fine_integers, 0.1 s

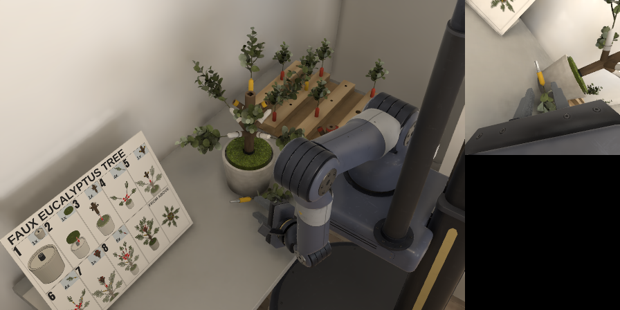R 280 198 65, 90 -32 -30, 17 -36 92, 36. Base. Camera -218 965 1173, 43 -56 -71, -80 -60 -1
28004,19826,6491,17919,9044,10154,3613,0,0,0

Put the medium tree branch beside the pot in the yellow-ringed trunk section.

30100,19107,5660,17917,9075,10129,3613,10,-10,3
